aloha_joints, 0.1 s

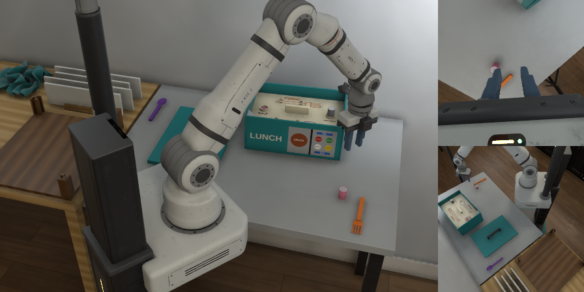R joints 1 37 101 1 42 -87, 606 -10 157, 0 1 -100, 100 -8 0, 31. Torso joints 562. Base. Camera -426 -898 1177, 42 67 -62, 84 -54 -1
[0.021, 0.642, 1.767, 0.011, 0.731, -1.518, 0.28, 0.562, 0.000, 0.000, 0.000]

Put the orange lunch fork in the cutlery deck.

[0.115, 0.651, 1.844, 0.004, 0.653, -1.208, 0.29, 0.562, 0.000, 0.000, 0.000]
